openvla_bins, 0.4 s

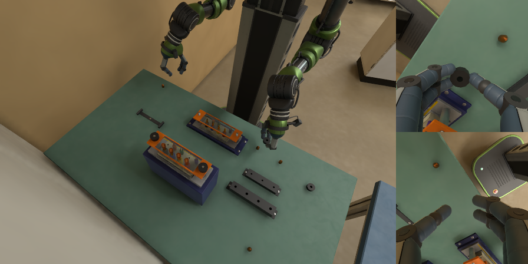R -103 -272 920, 2 53 85, 90 -37 21, 30, tips 0 -24 146, 12 23 147, -12 23 147. L 269 33 796, 2 51 86, 2 86 -51, 19, tips 0 18 145, 12 -18 147, -12 -19 146. Base. Camera 763, -2 -53 -85

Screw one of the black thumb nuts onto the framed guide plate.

128 128 128 128 128 128 61 128 128 128 128 128 128 128 128 128 63 90 124 128 147 161 8 128 128 128 128 128 128 128 128 128 128 128 128
